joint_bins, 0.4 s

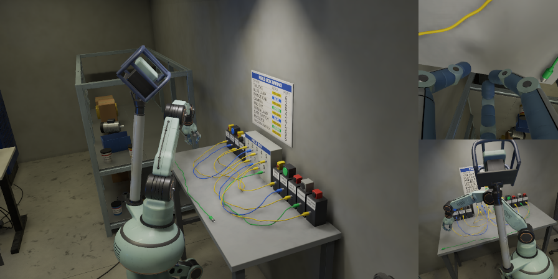R joints -56 30 74 -10 51 -88, 369 534 102, 17 28 -95, -83 55 1, 19, tips 0 -34 147, 8 5 147, -9 5 147. Torso joints 149. Base. Camera -453 -1409 937, 41 84 -37, 88 -46 -7

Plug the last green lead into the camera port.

110 131 131 130 131 90 36 128 128 128 128 128 128 128 128 128 128 128 128 128
